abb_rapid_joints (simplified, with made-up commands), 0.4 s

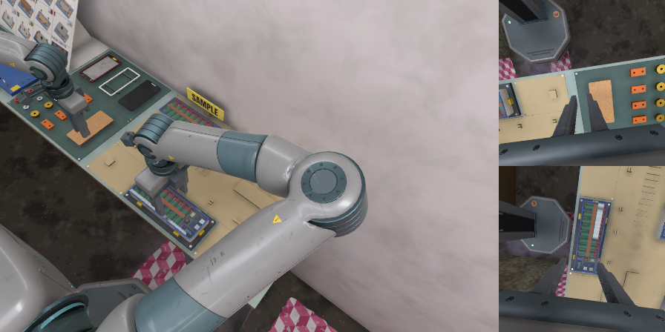R joints 117 23 -108 131 -75 69 11, 411 -57 160, 0 0 -100, 100 0 0, 70. L joints 111 67 -116 134 -89 80 -115, 432 337 90, 0 0 -100, 1 100 0, 22. Torso joints 683. Base. Camera 174 -385 949, 47 25 -84, 60 -80 9
T_ROB_R: MoveAbsJ [117.0,22.6,-107.8,130.5,-74.6,69.5,11.4], v10, fine, tool0;
T_ROB_R: g_MoveTo 70.1;
T_ROB_L: MoveAbsJ [110.5,67.0,-115.6,133.8,-89.1,79.7,-115.4], v10, fine, tool0;
T_ROB_L: g_MoveTo 22.0;
Set_torso [682.6];
Set_base [0.0,0.0,0.0];

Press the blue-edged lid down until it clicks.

Stop;
